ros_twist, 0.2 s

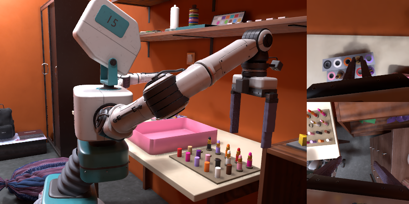R 389 -470 246, 0 0 -100, 0 -100 0, 128. L 617 594 93, 38 18 -91, 42 -91 0, 18. Base. Camera -87 -1075 463, 30 94 -17, 95 -30 2

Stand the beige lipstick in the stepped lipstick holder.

right_twist: {linear: {x: 0.000, y: 0.000, z: 0.000}, angular: {x: 0.00, y: 0.00, z: 0.00}}
right_gripper: {position: 0.128}
left_twist: {linear: {x: -0.001, y: 0.002, z: -0.056}, angular: {x: 0.00, y: 0.00, z: 0.00}}
left_gripper: {position: 0.000}
cmd_vel: {linear: {x: 0.000, y: 0.000}, angular: {z: 0.00}}
